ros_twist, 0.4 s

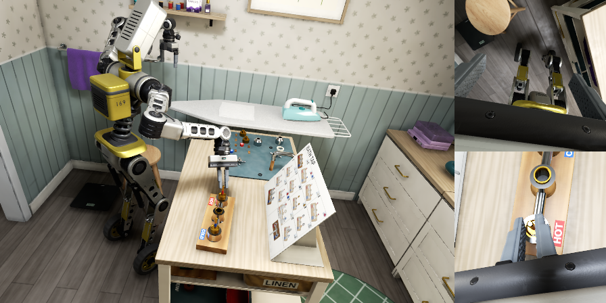R 33 -648 122, -36 -50 -79, -81 58 0, 14. L 378 142 358, 0 0 -100, 0 -100 0, 110. Base. Camera -678 -1207 852, 66 52 -53, 67 -73 11

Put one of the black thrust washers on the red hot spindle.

right_twist: {linear: {x: 0.130, y: 0.032, z: 0.066}, angular: {x: 0.06, y: -0.04, z: 0.38}}
right_gripper: {position: 0.014}
left_twist: {linear: {x: 0.000, y: 0.000, z: 0.000}, angular: {x: 0.00, y: 0.00, z: 0.00}}
left_gripper: {position: 0.110}
cmd_vel: {linear: {x: 0.000, y: 0.000}, angular: {z: 0.000}}
